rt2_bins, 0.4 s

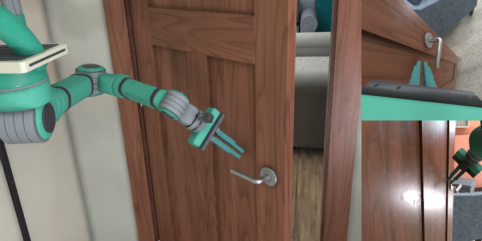R 427 -477 987, 33 -62 -71, -62 43 -66, 9. Camera -746 -677 1602, 88 29 -38, 28 -96 -8

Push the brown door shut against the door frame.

0 146 117 128 128 128 133 236
